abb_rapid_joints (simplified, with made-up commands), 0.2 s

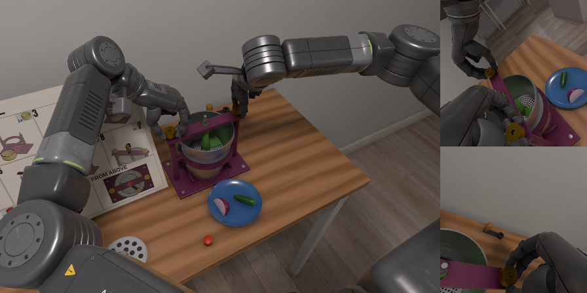R joints 95 14 -86 92 56 -101 97, 530 -21 186, -1 0 -100, 91 -41 -1, 15, tips 8 33 123, 24 67 125, 6 60 124, -10 42 58, -22 41 53. L joints 85 37 -67 71 111 -87 -61, 532 162 186, 0 0 -100, 12 99 0, 19, tips 19 -29 124, 23 -62 125, 5 -63 125, -10 -43 56, -22 -42 51. Torso joints 269. Base. Camera 74 301 666, 57 -34 -75, -48 -87 2
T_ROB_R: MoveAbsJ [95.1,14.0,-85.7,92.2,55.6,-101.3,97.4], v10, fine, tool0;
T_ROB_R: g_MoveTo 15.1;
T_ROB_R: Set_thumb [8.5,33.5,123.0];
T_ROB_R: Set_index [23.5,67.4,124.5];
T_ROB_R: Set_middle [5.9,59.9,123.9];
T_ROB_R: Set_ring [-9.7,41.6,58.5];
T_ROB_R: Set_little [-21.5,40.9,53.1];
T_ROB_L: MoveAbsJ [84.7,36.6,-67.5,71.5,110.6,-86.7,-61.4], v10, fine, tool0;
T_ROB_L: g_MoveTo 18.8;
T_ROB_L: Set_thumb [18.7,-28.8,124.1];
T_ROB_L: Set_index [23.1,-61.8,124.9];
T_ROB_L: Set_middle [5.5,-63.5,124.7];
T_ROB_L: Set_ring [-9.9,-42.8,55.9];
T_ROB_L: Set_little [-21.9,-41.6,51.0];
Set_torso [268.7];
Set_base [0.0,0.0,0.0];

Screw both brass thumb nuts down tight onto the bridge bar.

T_ROB_R: MoveAbsJ [95.1,14.1,-85.7,92.1,55.6,-101.3,97.4], v10, fine, tool0;
T_ROB_R: g_MoveTo 0.1;
T_ROB_R: Set_thumb [16.2,43.9,120.4];
T_ROB_R: Set_index [23.4,64.6,123.9];
T_ROB_R: Set_middle [6.1,57.1,122.9];
T_ROB_R: Set_ring [-9.8,42.6,56.4];
T_ROB_R: Set_little [-21.7,41.9,51.3];
T_ROB_L: MoveAbsJ [84.7,36.5,-67.5,71.2,110.6,-86.8,-61.5], v10, fine, tool0;
T_ROB_L: g_MoveTo 4.0;
T_ROB_L: Set_thumb [13.8,-43.3,119.6];
T_ROB_L: Set_index [22.2,-56.4,123.3];
T_ROB_L: Set_middle [5.9,-57.5,122.2];
T_ROB_L: Set_ring [-10.0,-42.8,55.8];
T_ROB_L: Set_little [-21.4,-41.2,50.7];
